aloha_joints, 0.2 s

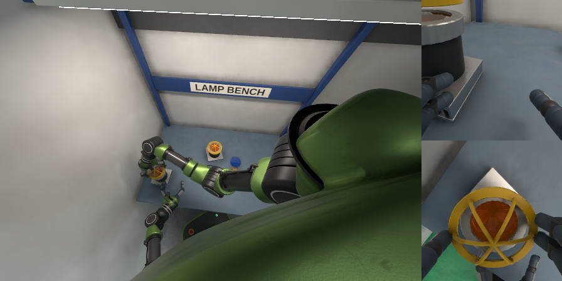R joints -31 20 78 37 -82 111, 505 111 149, 0 0 -100, 17 -99 0, 91, tips 0 -54 145, 12 55 147, -12 55 147. L joints -6 -22 80 92 -56 -17, 412 55 54, 87 -38 -33, -41 -91 -3, 86, tips 0 52 146, 12 -51 146, -12 -51 146. Torso joints 781. Base. Camera 92 -33 953, 46 -26 -85, -49 -87 0
[-0.104, -0.380, 1.400, 1.600, -0.977, -0.293, 0.68, 0.000, 0.052, 0.146, 0.012, -0.051, 0.146, -0.012, -0.051, 0.146, -0.539, 0.346, 1.361, 0.650, -1.439, 1.938, 0.72, 0.000, -0.054, 0.145, 0.012, 0.055, 0.147, -0.012, 0.055, 0.147, 0.781, 0.000, 0.000, 0.000]

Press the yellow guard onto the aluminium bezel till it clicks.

[-0.102, -0.378, 1.379, 1.617, -0.989, -0.278, 0.56, 0.000, 0.052, 0.145, 0.012, -0.051, 0.146, -0.012, -0.039, 0.146, -0.538, 0.345, 1.361, 0.651, -1.439, 1.936, 0.61, 0.000, -0.036, 0.145, 0.012, 0.040, 0.148, -0.012, 0.040, 0.148, 0.781, 0.000, 0.000, 0.000]
